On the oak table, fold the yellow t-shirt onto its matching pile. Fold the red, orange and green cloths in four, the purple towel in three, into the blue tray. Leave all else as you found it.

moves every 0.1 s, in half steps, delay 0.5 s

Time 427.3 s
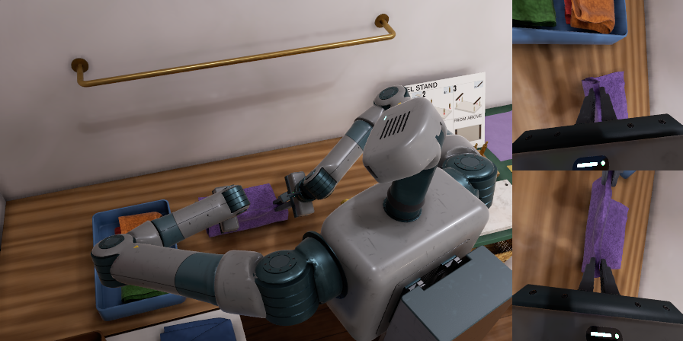C547 R515803491460583538478451584012e600724522 L465803478474586543477451584012e419732395

R511536462503500501500e401450494 L511534462
Re434460497 L507520477
hold
hold
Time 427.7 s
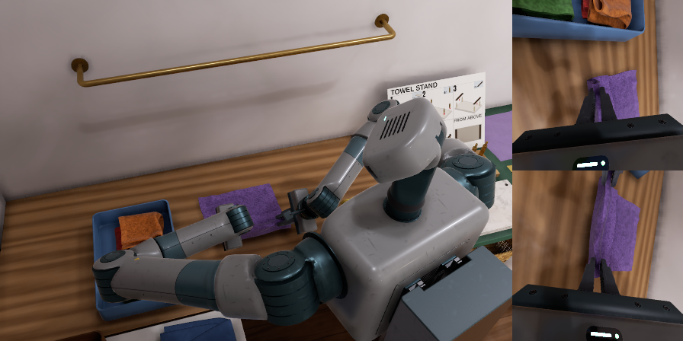C547 R517812483460583539478450584012e597734518 L468812470474586545478450583012e420739389

hold
R503498498
R502498496500500500520 L502498499500500500520
R501496502 L499496503
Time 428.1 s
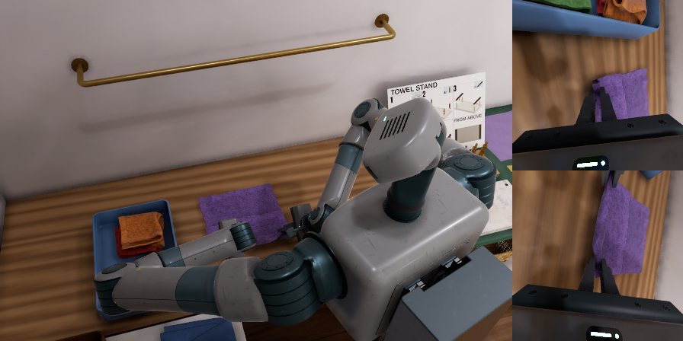C547 R518818476459582540478448583012e584730516 L469818463473585546478449583012e420743384

R500492507 L498492508
R500490512 L498490511
hold
R500496504
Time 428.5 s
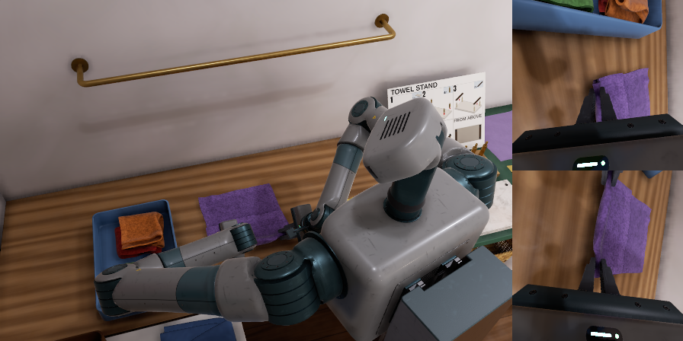C547 R519819476459582540478449583012e582729516 L470819463473585545478449583012e421743384

hold
hold
hold
hold
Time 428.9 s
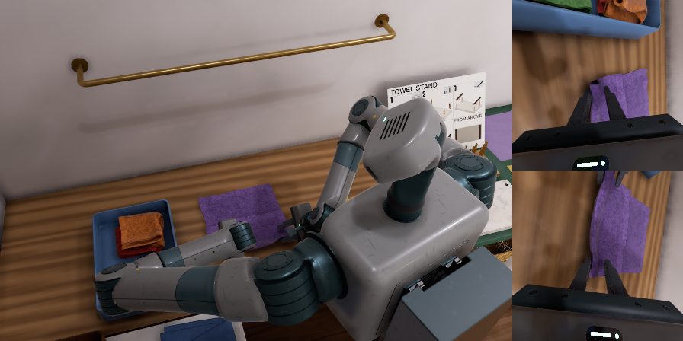C547 R518818476459582540478449583032e583728517 L469818463474585546478449583032e420743384

hold
hold
R500500500
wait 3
R506498480497498499500 L507498481497500499500
R511494462493498500500 L513494464494500499500
R514488451492500498500e488504496 L516488450492500498500
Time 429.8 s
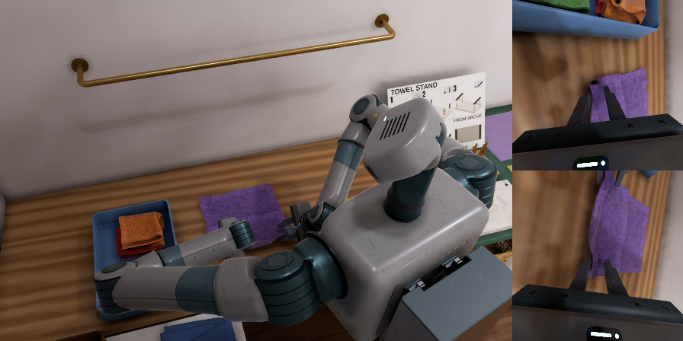C547 R518818477459582540478449583032e583727517 L469818464474585545478449583032e420743385

R514478451489500498500e487492499 L516478450489500498500
R510468463489500498500 L511468462489500498500
R507460477488500496500 L508460479486500497500
R505454492486500497500 L505454492486500497500e488460526
R503448501485500495500 L502448503483500496500e488456534
